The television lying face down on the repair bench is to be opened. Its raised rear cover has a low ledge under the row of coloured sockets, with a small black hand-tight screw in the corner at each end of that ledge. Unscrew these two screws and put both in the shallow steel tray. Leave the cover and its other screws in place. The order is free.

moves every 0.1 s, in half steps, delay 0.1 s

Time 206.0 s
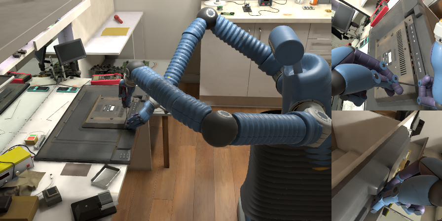C532 R454730589416552517487510401000t516531644i516555642m505534582r491532570e557632690 L455702584482598492540500408000t516449643i524463640m506454642r491464558e547656470

R502498500t497491499 L502502502500498498500
L505502505498476498500
Rt500497499i500501501 L509502510498444498500e510446526
Rt500499499i499501501 L512502514498422500500e514426539
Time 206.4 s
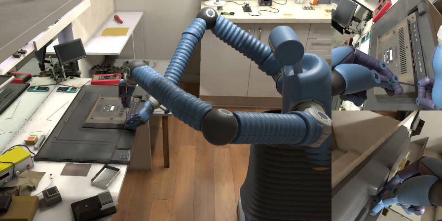C532 R454730589416552517487510401002t515528644i516554641m505534582r491532570e557632690 L455702585484598489556500417000t516449643i524463640m506454642r491464558e548651472

Rt500499499 L512502516500414500500e509424556
L510502516500412500500e500432573
Rt499498499m499500500 L503502517500406498500e493438590
L501502518500402498500e486446607
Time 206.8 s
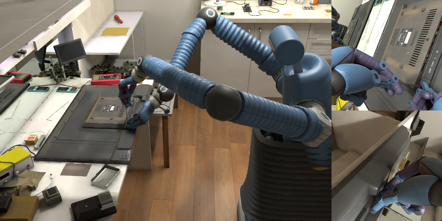C532 R454730589416552517487510401000t516530644i515555642m505534582r491532570e557632690 L457702587494598483594499465000t516449643i524463640m506454642r491464558e550635484

Rt499497499i500501500 L497502520498398500500e482456621
Ri500501501 L495502519498398500500e477470628
Rt498496500 L491502519498396500500e474486630
Ri500501501m499500500 L487502516498396500500e471502627
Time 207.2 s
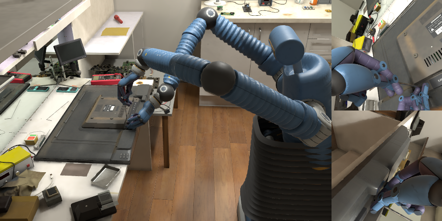C532 R454730589416552516487510401000t516529644i516555643m505534582r491532570e557632690 L457701591508598483594499535000t516449643i524463640m506454642r491464558e547627507

Rt499497500 L483502515498398500500e464524618
Rt500499500i501502500 L482500511500398500500e453552602
Rm499501500 L483500507500398500500e453566589
L483500505498400500500e461564587
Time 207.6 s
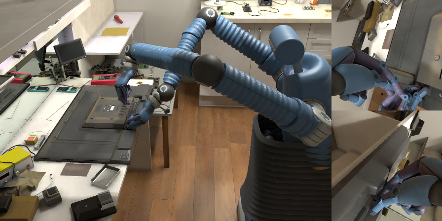C532 R454730589416552516487510401003t515527644i516556642m504534582r491532570e557632690 L454701594518598493547498588000t516449643i524464640m506454642r491464558e540634527

Rt499500500m499500500 L483500503498410502500e471554578
Rm498500500 L486502500500422502500e483532576
L490502496500434502500e499508579
Ri501501500 L492500497500446502500e507498578
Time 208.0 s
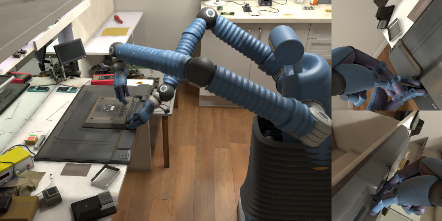C532 R454730589416552516487510401003t515527644i517556642m503535582r491532570e557632690 L451702594520598503492499600000t516449643i524464640m506454642r491464558e537638542

R502500500i500501500m498500500 L494498499502464502500e506500560
Ri499500500 L496496499502480502500
Ri499500500m498500500 L498496498502490502500e498508526
L498494498502492502500
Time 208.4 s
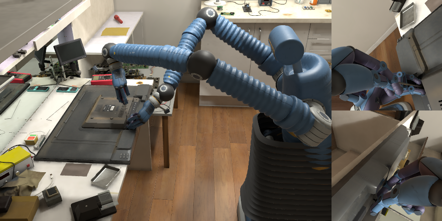C532 R454730589416552516487510401003t515527644i517556642m502534582r491532570e557632690 L450701594519598506474499597000t516449643i524463640m506454642r491464558e539636550

Ri500500501m498501500 L500492500500492502500e502508525
Rm497501500 L498492500500492502500e500512524
Le497512520
Ri499499500
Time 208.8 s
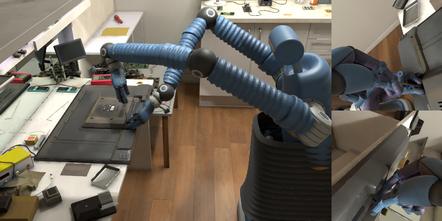C532 R454730589416552516487509401003t515527644i519556643m500534582r491532570e557632690 L449701595519598507470499595000t516449643i524463640m506454642r491464558e540636553

hold
hold
R502496500t500498500i499501499r499500500
R502488500t500494500i498506499
R502482500t500491500i497510499
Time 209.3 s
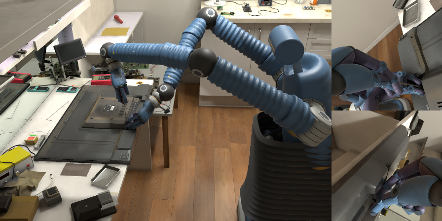C532 R454729589416552516487510401005t515526644i519557642m500534581r490532570e557631690 L449701595518598507470499595000t516449643i524463640m506454642r491464558e540635553

R502478498i502507500 Lt499477492m499521488
Ri505501500r499499500
R502494498i506498500
hold
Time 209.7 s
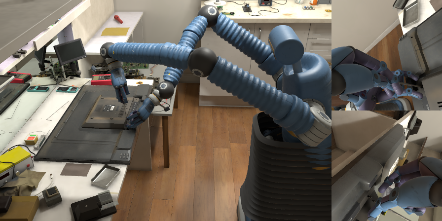C532 R454727589416552516487510401017t514519644i522566642m499534582r489532571e559629689 L449700595518598507470498595000t516449642i524464640m505454642r491464558e540635553

Ri499499500 L502498498
Ri497500500m500500499
Ri497500500r499500500 L506494499500508500500
Ri498500500 L510490500500524500500e496506489
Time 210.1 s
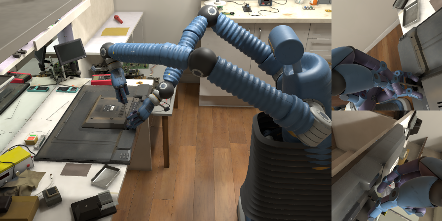C532 R454727589416552516487510401017t514518644i522565642m499534581r489531571e559629689 L449701595518598507470499595000t516449642i524464640m505454642r491464558e540635552

L512488500500534500500e494504475
Ri499500500m500500501 L512494500500538500500e493506466
L512496500500546502500e489506458
L516500501500560502500e493502446
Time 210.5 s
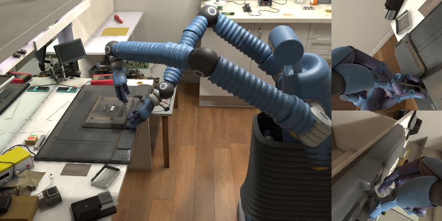C532 R454727589416552516487510401017t514518644i520566642m500534581r488532571e559629689 L451699595519598502495499600000t516449642i524464640m505454642r491464558e541632544

Ri499499500r501500500 L516498501502570500500e505488446
L518498499500576500500e504490438
Ri498499500 L519496495500576500500e502496425
L519498493500576500500
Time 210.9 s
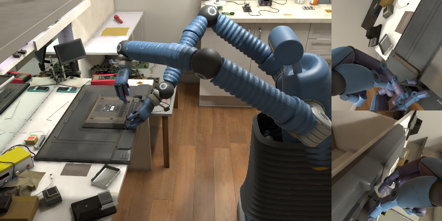C532 R454727589416552516487510401017t514518644i520566642m500534582r489532571e559629689 L454700594518598492544499590000t516449642i524464640m505454642r491464558e543628529

L515498494502558500500
L509498497502530502500
Rm500501500
L502496502500500500500
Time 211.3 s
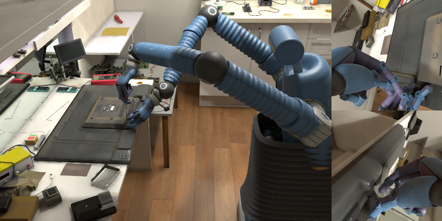C532 R454727589416552517487510401017t514518644i519566642m500534581r489532571e559629689 L456700593514598487572499570000t516449642i524464640m505454642r491464558e545627521

hold
hold
hold
L502498498
L500500500
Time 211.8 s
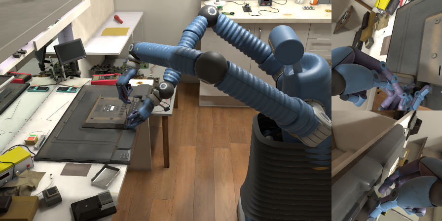C532 R454727589416552516487510401017t514518644i519566642m500534581r489532570e559629689 L456700593514598487571499570000t516449642i524464640m505454642r491464558e545627521

Ri498499500 L500502500
L502502500
hold
L502500500500502500500
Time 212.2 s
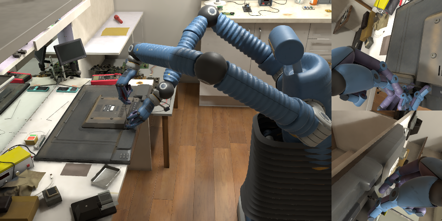C532 R454727589416552517487510401017t514518644i518567643m500534581r489532570e559629689 L456701593514598487571499570000t516449642i524464640m505454642r491464558e544627521

L504500499500512500500
L507500497500524500500
L509500495500536500500e503502470
L509500493500544500500e505504460
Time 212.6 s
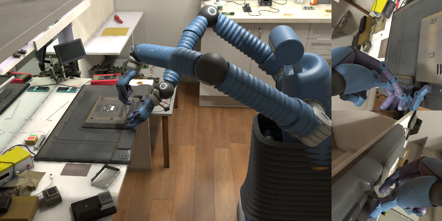C532 R454727589416552516487510401017t514518644i518567643m500534581r489532570e559629689 L456701593513598486579499561000t516449642i524464640m505454642r491464558e545627516

L509500493500552500500e504508450
L507502493500552500500e501516443
Rr501500500 L507502495500534500500e498514463
hold
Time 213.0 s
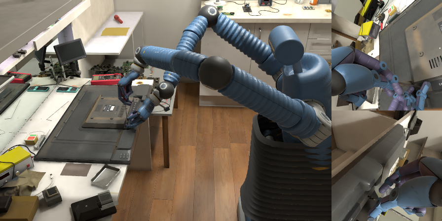C532 R454727589416552517487510401017t514518644i518567643m500534581r489532570e559629689 L457702591507598482595499531000t516449642i524464640m505454642r491464558e547627506

hold
L502502502500500500500
R502496500
R502496500t500504500i497496499 L505502497500524498500
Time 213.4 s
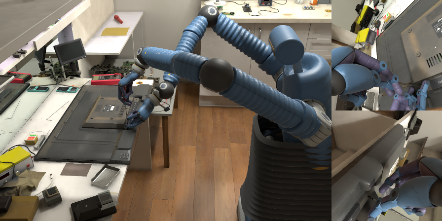C532 R454727589416552516487510401017t514518644i518567643m500534581r489532570e558629689 L457702591506598482596500529000t516449642i524464640m505454642r491464558e547627506

R502498500t500505500i497493499 L506504489500564498500e502530429
R502500500t500505500i497489499 L507506481500594500500e505546395
R502502498t500505500i498489500 L506506477500606500500e503564385
R502502500t500505500i499493499 L502504478502604498500e497576396
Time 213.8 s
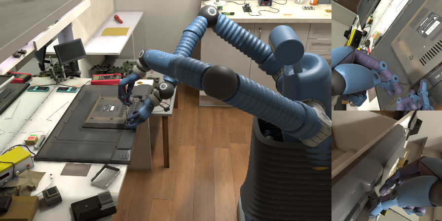C532 R454727589416552517487510401011t515523644i516565643m500533579r489532570e558630689 L458702589497598480598500481000t516449642i524464640m505454642r491464558e550633487

Ri499491499m500502503 L497504481502596498500e492582416
R502500502i499492497m500502503 L494504485500588500500e485588435
Rt501511500i501484494m500502500r500500498 L494504489500586500500e477590454
Rt500501500i499493499m500503503r500500501 L491504490500584498500e473592469
